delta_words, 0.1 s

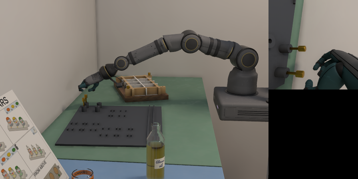R -227 445 1664, -49 76 43, -79 -17 -59, 15, tips 13 20 90, 14 58 91, 5 36 62. Base. Camera 1370, 0 25 97, 100 1 0

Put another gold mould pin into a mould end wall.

R down 4 away 1 tipaway 0 open 1t500500501m500500500 B500500500
